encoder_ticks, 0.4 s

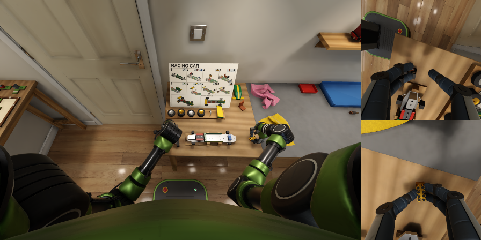R joints 43 0 94 36 -76 113, 424 -458 823, 0 -1 -100, -94 -35 0, 9, tips 0 -13 145, 12 13 147, -12 13 146. L joints -35 -10 113 -29 -75 -133, 411 55 880, 0 0 -100, 98 21 0, 30, tips 0 24 146, 12 -23 147, -12 -23 146. Torso joints 697. Base. Head 0 62. Camera 97 -1 1684, 47 0 -88, 0 -100 0
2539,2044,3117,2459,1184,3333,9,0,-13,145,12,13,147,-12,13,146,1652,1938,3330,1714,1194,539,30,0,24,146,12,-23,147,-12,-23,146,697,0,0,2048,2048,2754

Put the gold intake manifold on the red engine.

2495,1990,3242,2426,1128,3163,0,0,-4,141,12,6,144,-12,6,144,1652,1938,3330,1714,1194,539,29,0,24,146,12,-23,147,-12,-22,146,697,0,0,2048,2047,2754
